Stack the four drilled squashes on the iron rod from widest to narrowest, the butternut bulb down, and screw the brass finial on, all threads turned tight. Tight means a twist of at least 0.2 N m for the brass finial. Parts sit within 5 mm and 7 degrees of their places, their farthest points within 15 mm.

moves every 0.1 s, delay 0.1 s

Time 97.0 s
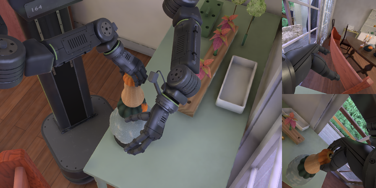C555 R497702408500600501593500464053t513505604i518570605m503570605r489564602l477566592e425633364 L496687347420560497494497600067t513498605i519421607m506418605r491466556l482467550e534655447

Rt500499500i500502500m500502500r500503500l500503500 L539506522509489495500t500497500i500504498m500505500
R499498501t500498500i500502500m500503500r500503500l500503500 L547508529512486494500t500498500i500500499m500505500
R499497501t500495500i500506500m500506500r500507500l500507500 L551511534514484493500t500496500m500501500e521478531
R499495501t500491500i500511500m500511500r500515500l500513497 L550514538514483492500t500488499i500504500m500505499r500500499l500500499
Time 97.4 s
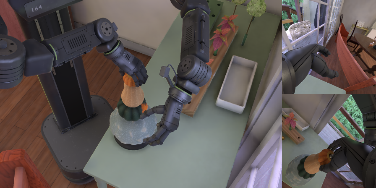C555 R497702408500600501593500464062t513501605i518575605m503576605r489570602l477573592e425632364 L513690356426566492477485596057t513494605i519425605m505425605r491466556l482467550e541650456

R499492500t500487499i500512500m500514500r500521500l500515495 L546516541514482492500t500499500i500501500m500501500r501500500
R498488500i500509500m500512500r500514500l500512494 L540519544514482492500t500502500i500501500m500502500
R498484500i500507499r500507500 L534521546514481493500l501500500
R498478500r500504500l499504498 L527525549514481493500t500503500
